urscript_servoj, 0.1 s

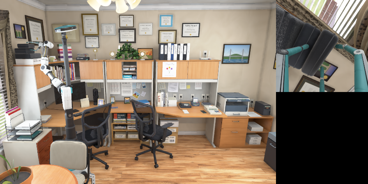R joints 140 43 -14 56 9 -95 -20, 325 -782 1192, 85 -53 0, 0 0 100, 110, tips 0 -61 200, 53 31 200, -53 31 200. Torso joints 535. Base. Camera 312 2292 1145, -48 -84 -24, -87 50 0
servoj([2.4493, 0.7527, -0.2502, 0.9690, 0.1512, -1.6601, -0.3533])
rq_move(94)
set_thumb([0.000, -0.061, 0.200])
set_index([0.053, 0.031, 0.200])
set_middle([-0.053, 0.031, 0.200])
set_torso([0.535])
set_base([0.000, 0.000, 0.0000])

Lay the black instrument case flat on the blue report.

servoj([2.4481, 0.7534, -0.2492, 0.9709, 0.1514, -1.6611, -0.3533])
rq_move(103)
set_thumb([0.000, -0.056, 0.200])
set_index([0.049, 0.028, 0.200])
set_middle([-0.049, 0.028, 0.200])
set_base([0.000, 0.000, 0.0002])
